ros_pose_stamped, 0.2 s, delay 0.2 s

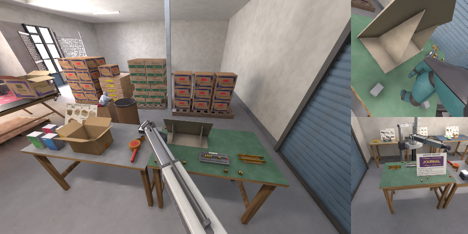R 813 46 73, 0 0 -100, -13 -99 0, 19, tips 15 21 122, 15 75 123, 6 36 87, -9 32 78, -18 32 70. Base. Camera 42 149 786, 83 -23 -51, -27 -96 0
pose: {position: {x: 0.8127, y: 0.0457, z: 0.0733}, orientation: {x: 0.998, y: -0.064, z: 0.002, w: 0.002}}
gripper: {position: 0.0195}
thumb: {thumb_x: 0.0153, thumb_y: 0.0210, thumb_z: 0.1218}
index: {index_x: 0.0152, index_y: 0.0747, index_z: 0.1233}
middle: {middle_x: 0.0064, middle_y: 0.0362, middle_z: 0.0870}
ring: {ring_x: -0.0087, ring_y: 0.0315, ring_z: 0.0784}
little: {little_x: -0.0184, little_y: 0.0323, little_z: 0.0701}
base: {forward: 0.0000, left: 0.0000, turn_left: 0.000}

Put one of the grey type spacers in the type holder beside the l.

pose: {position: {x: 0.8128, y: 0.0452, z: 0.0733}, orientation: {x: 0.998, y: -0.065, z: 0.002, w: 0.002}}
thumb: {thumb_x: 0.0154, thumb_y: 0.0207, thumb_z: 0.1218}
index: {index_x: 0.0152, index_y: 0.0749, index_z: 0.1232}
middle: {middle_x: 0.0063, middle_y: 0.0361, middle_z: 0.0865}
ring: {ring_x: -0.0089, ring_y: 0.0315, ring_z: 0.0776}
little: {little_x: -0.0180, little_y: 0.0323, little_z: 0.0702}
base: {forward: 0.0369, left: 0.0786, turn_left: -0.074}
